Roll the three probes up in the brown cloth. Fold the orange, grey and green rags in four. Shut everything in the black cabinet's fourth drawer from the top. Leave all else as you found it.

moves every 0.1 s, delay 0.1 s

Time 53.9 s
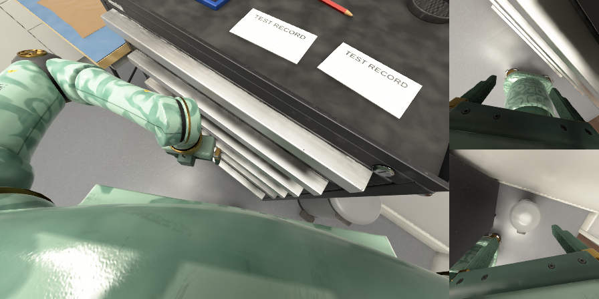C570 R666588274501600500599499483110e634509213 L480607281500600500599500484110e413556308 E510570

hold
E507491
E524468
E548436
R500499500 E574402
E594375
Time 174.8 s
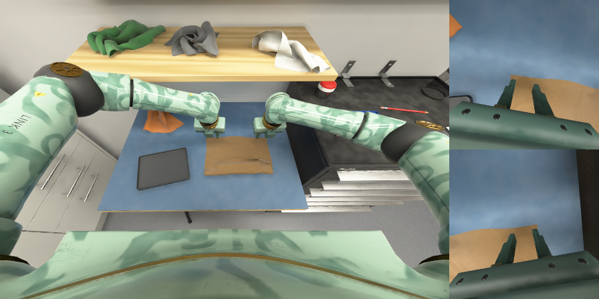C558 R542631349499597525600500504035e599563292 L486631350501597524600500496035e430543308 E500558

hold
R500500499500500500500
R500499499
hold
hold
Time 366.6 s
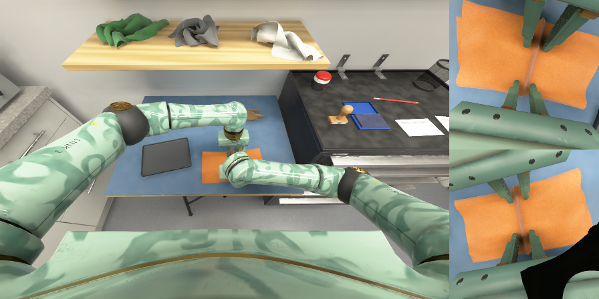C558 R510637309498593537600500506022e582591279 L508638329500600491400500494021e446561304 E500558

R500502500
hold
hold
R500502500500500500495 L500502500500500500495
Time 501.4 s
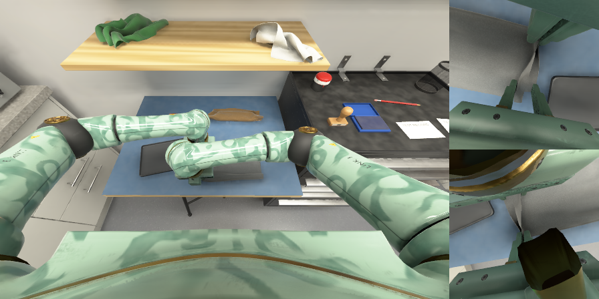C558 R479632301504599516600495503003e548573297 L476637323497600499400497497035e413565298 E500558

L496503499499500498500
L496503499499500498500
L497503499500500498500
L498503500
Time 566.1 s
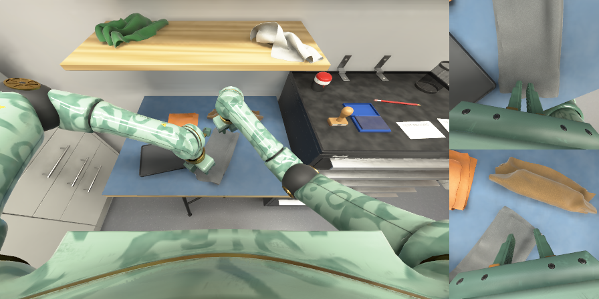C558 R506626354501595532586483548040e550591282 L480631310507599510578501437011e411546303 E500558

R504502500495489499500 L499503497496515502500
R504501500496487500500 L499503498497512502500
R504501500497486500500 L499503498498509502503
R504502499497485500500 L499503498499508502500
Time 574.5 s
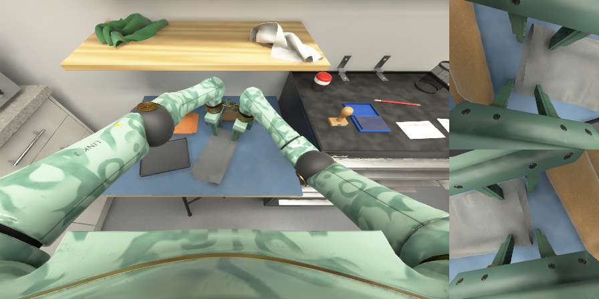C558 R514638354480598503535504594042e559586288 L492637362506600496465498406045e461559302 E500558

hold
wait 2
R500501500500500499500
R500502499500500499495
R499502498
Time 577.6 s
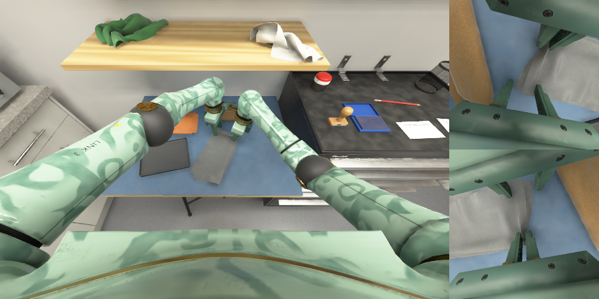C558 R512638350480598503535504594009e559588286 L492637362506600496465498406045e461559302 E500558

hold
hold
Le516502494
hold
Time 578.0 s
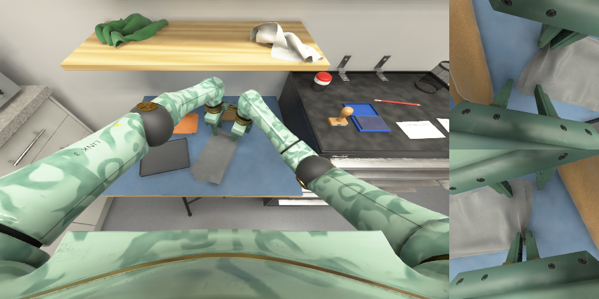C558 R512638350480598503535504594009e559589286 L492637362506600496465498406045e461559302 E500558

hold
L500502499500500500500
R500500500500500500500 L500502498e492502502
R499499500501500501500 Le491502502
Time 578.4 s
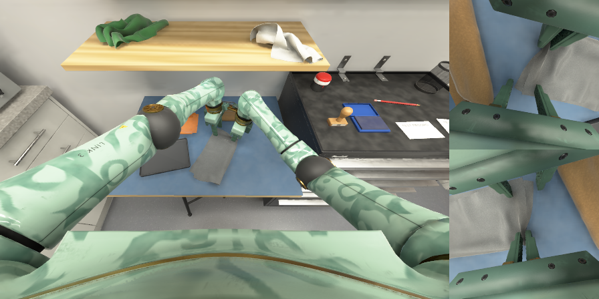C558 R512638350480598503535504594009e559589286 L492638362506600496465498406045e465559300 E500558

R499497499502500503500
R498494499503500506500
R497490500505500508500
R495489501505500509500
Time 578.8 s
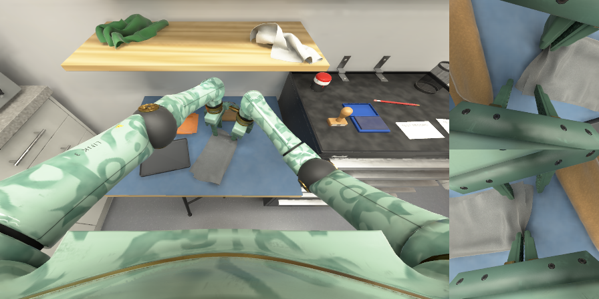C558 R511636350475597506534503594005e561590285 L492638362506600496465498406045e463559301 E500558

R495489500505500509500
R497492500504501507500
R497494500503501506500
hold
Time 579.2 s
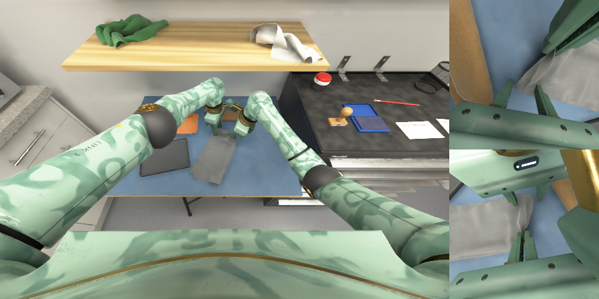C558 R510632350464592513535501594005e564593281 L492638362506600496465498406045e463559301 E500558

hold
hold
L500502499500500500495
L499502498
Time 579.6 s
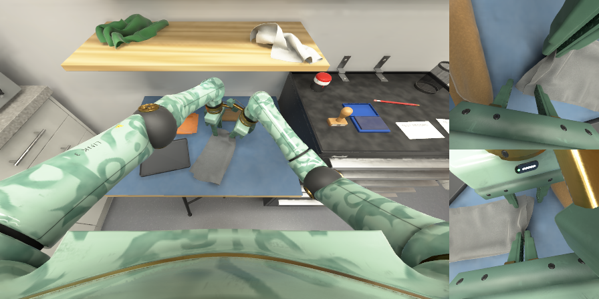C558 R509632350462592513535501594005e565593281 L492638362506600496465498406043e463559301 E500558

L499502498499500500495
R500499500 L499502497
L499502497500500500494
L499501497
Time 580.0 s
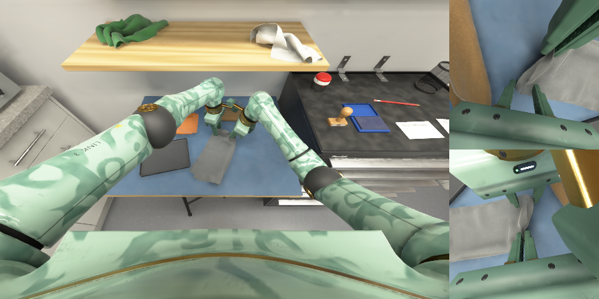C558 R509632350462592514535501594005e565593281 L491638361505600494465496406030e463559301 E500558

L498501497500500499495
L499502496
L499502496500500500496
L498501496
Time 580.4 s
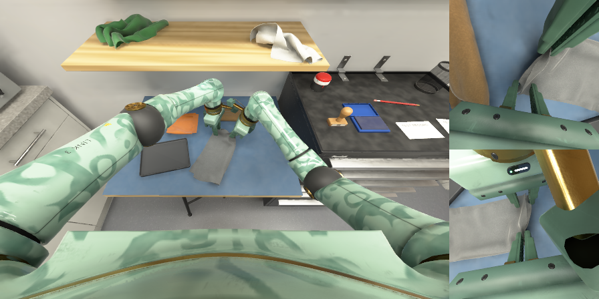C558 R509632350462592514535501594005e565593281 L491638360506600494465497406021e455560303 E500558

L499502496500500500496
L499502496
L499501497499500500496
L498502497
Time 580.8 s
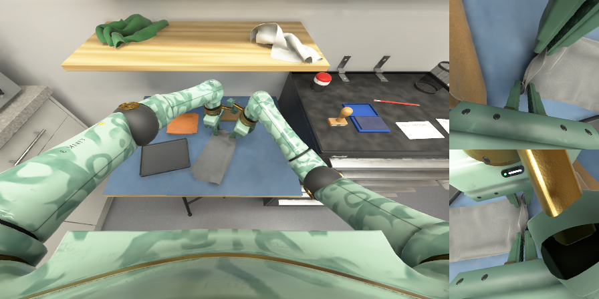C558 R509632350462592513535501594005e565593281 L491638359505600495465497406013e452560304 E500558

L499502497500500500494
L498501496500500500494
L498502496
hold
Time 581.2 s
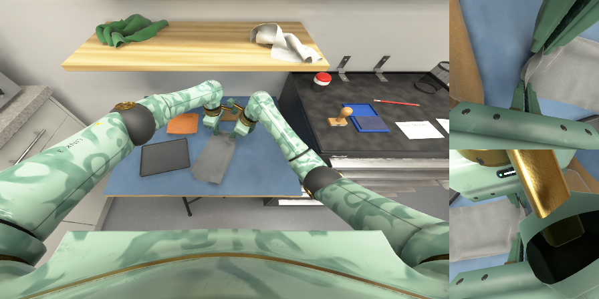C558 R509632350462592514535501594005e565593281 L490638358506600494465496406005e450560304 E500558

L499502498
hold
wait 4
L499502498
hold
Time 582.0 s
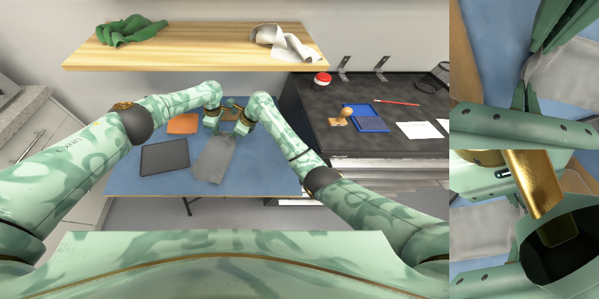C558 R509632350462592513535501594005e565593281 L490638358506600494465496406005e449561304 E500558

hold
hold
R500499499501500498500 L498500498502500500500
R500498498503500496500 L498497497504500499500
R500497496505500494500 L497494496507500498500
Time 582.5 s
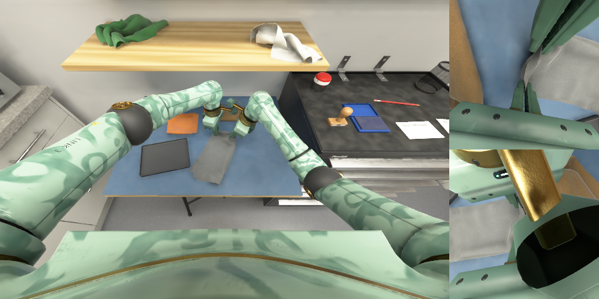C558 R509632350463592514535500594005e565593281 L490638357506600495465497406005e447560304 E500558

R500497494506500493500 L497491495508500497500
R501496493506500492500 L497490493509500496500
R500495493506500491500 L497489493509500496500
R499494492506501492500 L497489492509500496500
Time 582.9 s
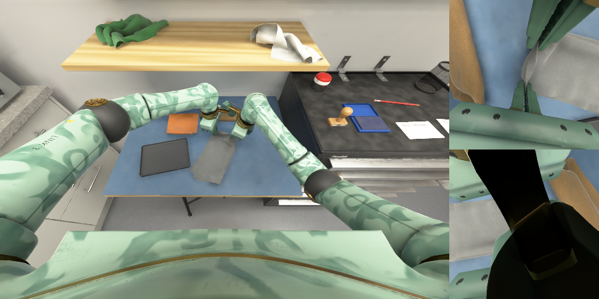C558 R510631348473594521534489593005e565595279 L489635355510599507466510407004e433559305 E500558

R498494490507501492500 L497489491509500497500
R498493489508501493500 L496489490509500497500
R497492489508501493500 L496488489509500496500
R496492488508501493500 L495488488509500496500
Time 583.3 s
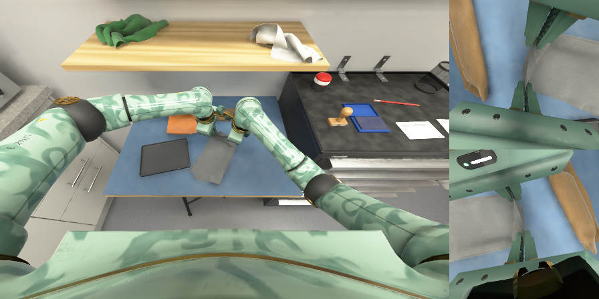C558 R509628344484594532534475591005e565597276 L488630352514597520466524409004e421557303 E500558

R496492487508501493500 L495489488509500497500
R496492486507501494500 L495490487508500497500
R496493486506501495500 L495491486507500497500
R496493486505500496500 L495492486505500498500
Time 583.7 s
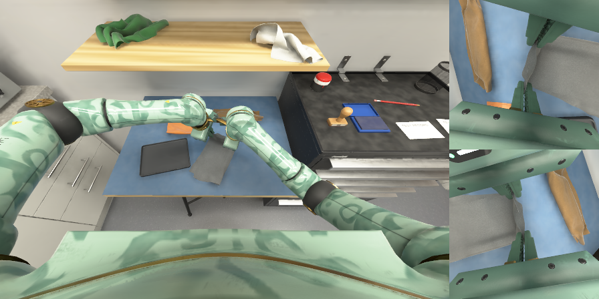C558 R507625339493590542532462587005e564599273 L486625347520592533468538413004e411556300 E500558

R495494485504500497500 L495493486504500499500
R495494485503500499500 L495494485503500499500
R495494485503500499500 L494494484503500499500
R495494485503500499500 L494494484503500499500
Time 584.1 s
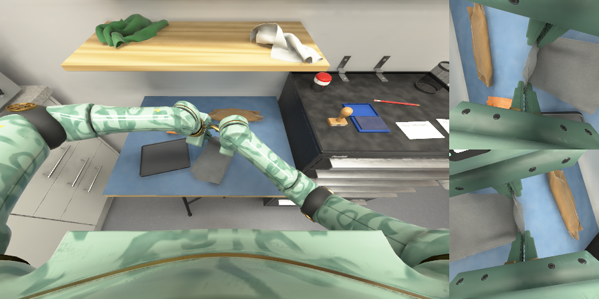C558 R505622333497588548530455584005e562601269 L484622341522589539469544416004e405556297 E500558

R494494484503500498500 L494495485503500499500
R495496487503501498500 L495496488503500499500
R497496491 L497497491502500499500
R499498495501500500500 L499498495
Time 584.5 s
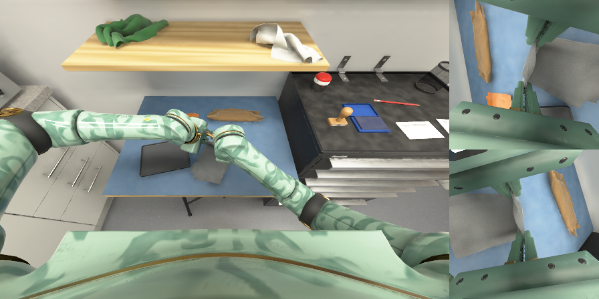C558 R503619327499585552530451582005e560603265 L481620335523587543470549418004e400556295 E500558

R500499498500500500490
R500500499500500500500 L500500499
hold
R500500500
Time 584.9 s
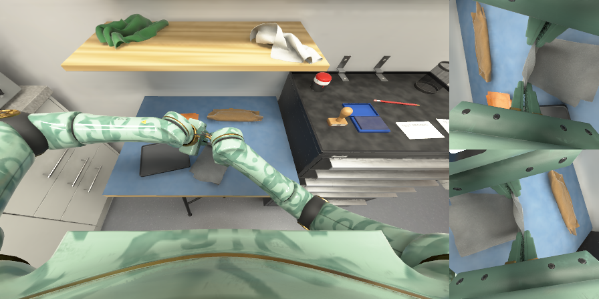C558 R502619326499585553530450581004e559604264 L481620333524587544470549418004e399557294 E500558

hold
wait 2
R499500496 L499500497501500500500
R497500492501500500500 L497500493
R496502488501500499500 L495501489501500500500
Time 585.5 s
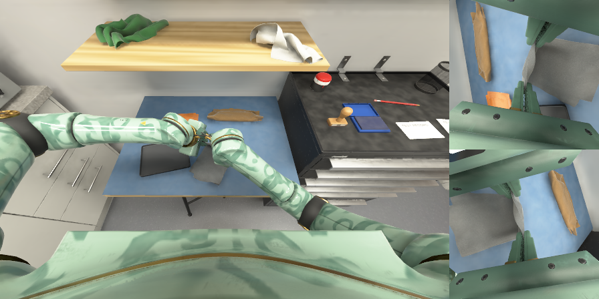C558 R502619325499585553530450581004e559604264 L480620332524586544470550419004e399557294 E500558

R495503486501500499500 L495502487502500499500e493501495
R495504485502500499500 L495503486502500499500
R495504486 L495504487502500500500
R495506486501500499500 L495505487502500500500
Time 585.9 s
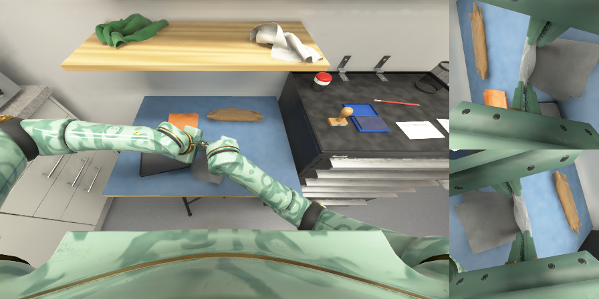C558 R500620319500584555529448580004e558606260 L478621327525585546471552420004e396557291 E500558

R495506487501500499500 L495506487
R495508487502500500500 L495507487501500499500
R496509487502500500500 L496508487502500499500
R496510488 L496510487
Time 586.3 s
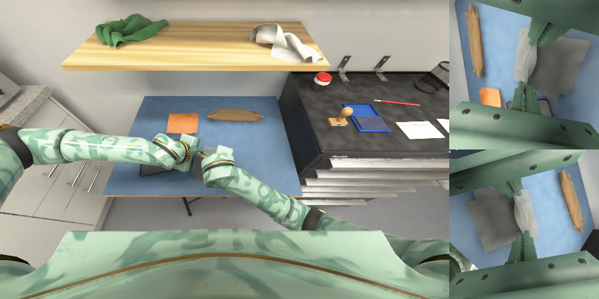C558 R498624314500583556529446579004e558607257 L476624322525584548471554421004e393560288 E500558

R496510488501500499500 L496511488502500500500
R496511488e503501497 L496511489
R496511488502500499500 L496511489501500499500
R496511489 L496511489501500499500
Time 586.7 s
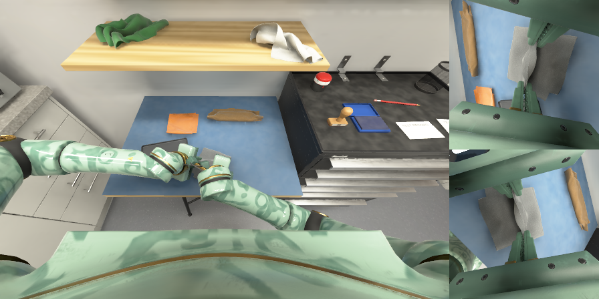C558 R496628309501582558528444578004e559608255 L475628317526583550471556422004e391564285 E500558

R497511489501500500500 L496511489
R497509492 L497509491501500500500
R498507495 L498506494
R499504497 L499503497501500500500
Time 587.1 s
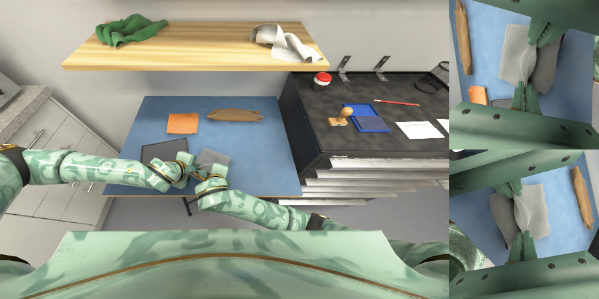C558 R495632305501581559528443577004e560608253 L473633313526582551472557423004e390567281 E500558

hold
hold
hold
R501499500500500500510 L500499500499500500505
R501498500499500500515 L500499500497501501515
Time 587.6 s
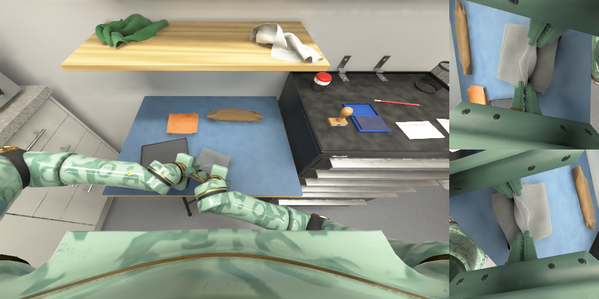C558 R494633304501581559528443577004e560608253 L473633312526582552472558423004e390568280 E500558

R501497501497500501500 L501498501496501502500
R500496501495500502508 L501497501495500502507
R501496501494501502500 L501496501494500502500
R501496501494500502506 L500496501494500502506
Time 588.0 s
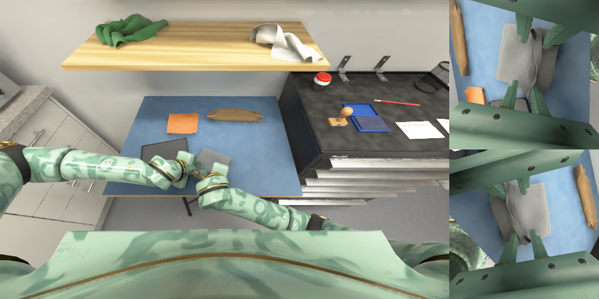C558 R495632305500583556529447580027e560608253 L473632313525585547470553421026e390566282 E500558

R500496501494500503500 L500496501494500502500
R500496501493500503505 L501497500493500503505
R500497500493500502500 L501497501492500503500
R500498500493500502500 L501497501492500503503
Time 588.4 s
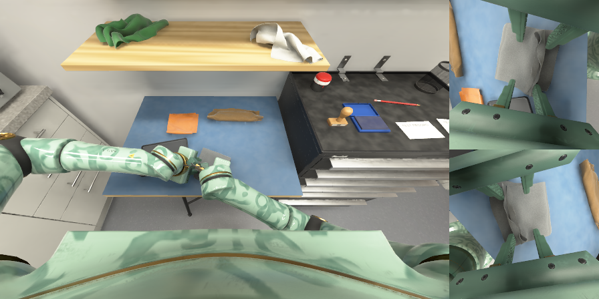C558 R495631305497588547531456584038e558609252 L473631313522589539469544416037e392563286 E500558

R500498501494500502500 L500498500494500502500
R500499501495500502500 L500499500495500502500
hold
R501499499499500500503
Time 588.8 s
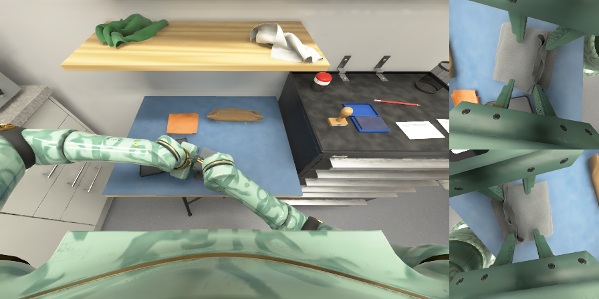C558 R495630306494592539532465588038e555609251 L473630313519593530467535412040e394560289 E500558

R500499499500500500500
L500499499
R500500500
hold
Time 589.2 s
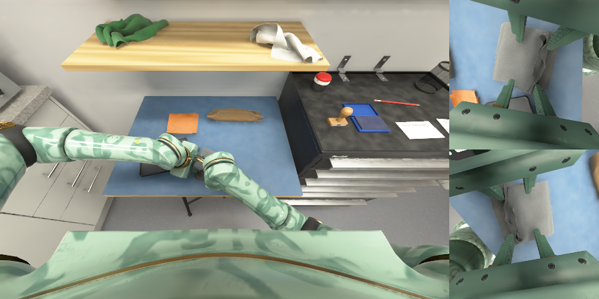C558 R495630306494592539532465588041e555609251 L473630313518594529467534412040e394560289 E500558

hold
R501500501498500501500 L500501502498500501500
R501500503494500502500 L500501503495500502500
R501501505491500503500e495498505 L501502505491500503500
R501501504489500504500 L501502505488500504503
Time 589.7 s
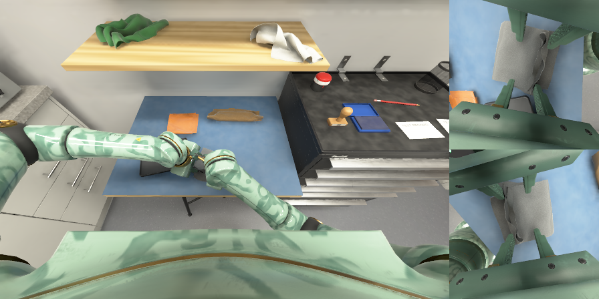C558 R495630306493593535533469589041e554609251 L473631314517595526467531411040e395559290 E500558

R501502503487500505500 L501503503487500505500
R501502500487500505500 L501504500488500505500
R500505498488500504500 L500507497488500504500
R499507496489500504500 L499509496489500504500
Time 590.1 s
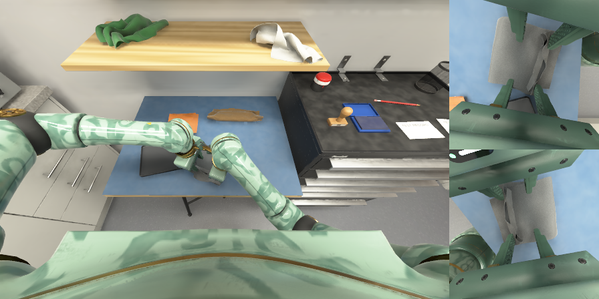C558 R496631307486597518534488593041e550608252 L474632316511599509465512407043e401556295 E500558

R498505495493500503500 L498507495493500503500
R498502494497500501500 L497504494497500501500
R497501491 L497501491
R496501488 L496500488
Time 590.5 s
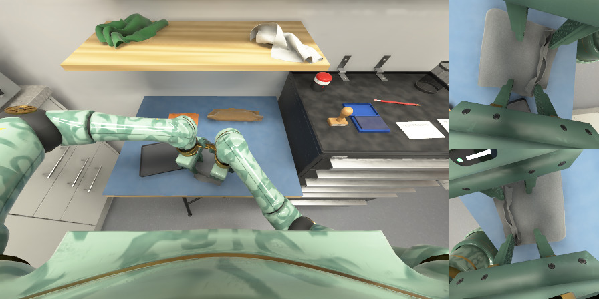C558 R495633305482598507535500594041e548608252 L473635313507600498465500406043e403557296 E500558

R495501487 L495500487
R496500487 L495501487
R495500488e502502495 L496501488
R496500489e505501499 L496501488
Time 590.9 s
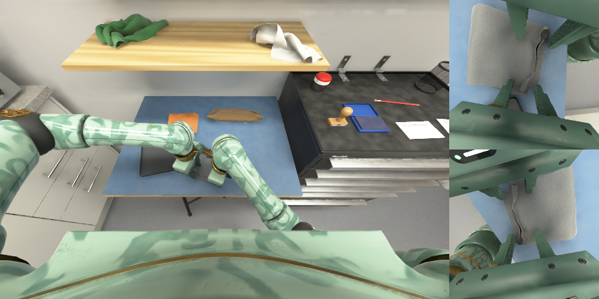C558 R493634300482598507535499594041e548609248 L471635309507600498465501406043e401557295 E500558

R497501489e506501500 L496500489
R497501489e505501499 L496500489
R496501489e503501497 L496500489
R496500489 L496500490
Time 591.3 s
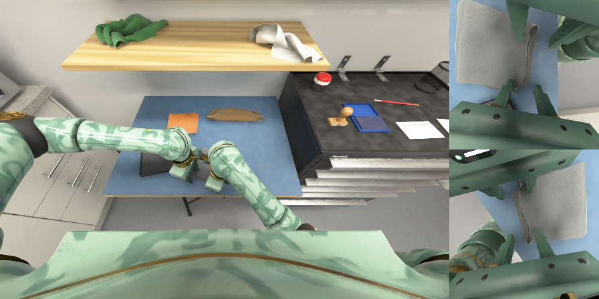C558 R491634296482598507535499594041e550609248 L469636304507600498465501406043e398557293 E500558

R497500491 L497500491
R498500494 L498501493
R499500497
hold
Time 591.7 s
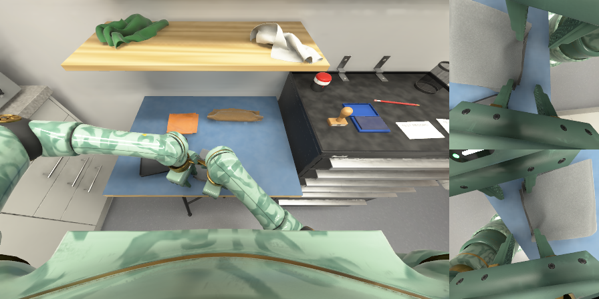C558 R490634292482598507535499594041e550609246 L468636300507600498465501406043e397558292 E500558

hold
R500494500e499500502 L501492500500500500497
R500489500501500500497e498499504 L502485500501500500495
R501485502502500500500e496498504 L503481502502500500500
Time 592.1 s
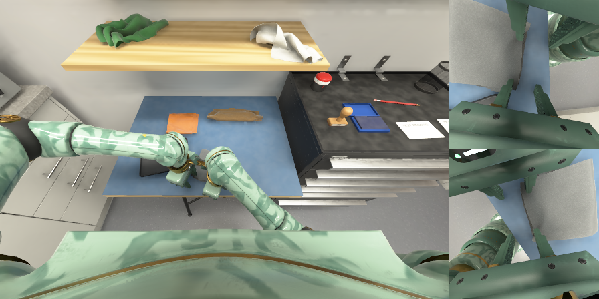C558 R490634292482598507535499594041e550609246 L468635300507600498465501406043e397557292 E500558

R502485505502500499500e498498508 L504482505502500500500
R505487512e502496516 L507485511
R508491520e503496519 L509489519
R510494527 L510493527
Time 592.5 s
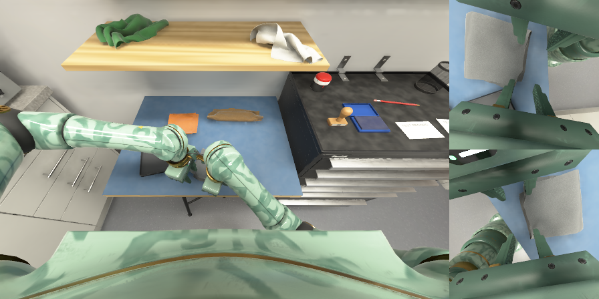C558 R491628295483598510534497594038e550608250 L470628303507600500465503406038e397553294 E500558

R510496529 L510496530
R510497528499500501500 L510498528499500500500
R510499526498500501500 L509499525498500501500
R509500524497500501500 L509500524498500501500
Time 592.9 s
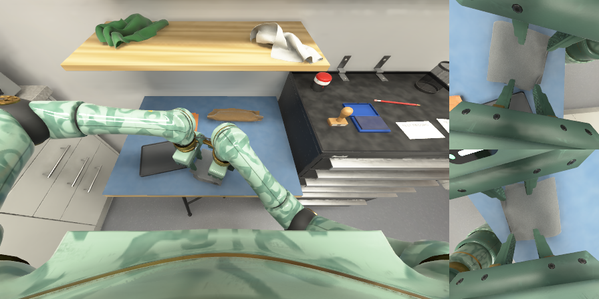C558 R495626306483598508535498594038e551606258 L474626314507600499465502406038e403551298 E500558

R509501524497500501500 L510501525498500501500
R509502525497500501500 L510502525497499501500
R509503524498500501500 L509503524497499501500
R508503519498500501500 L507503519498500501500
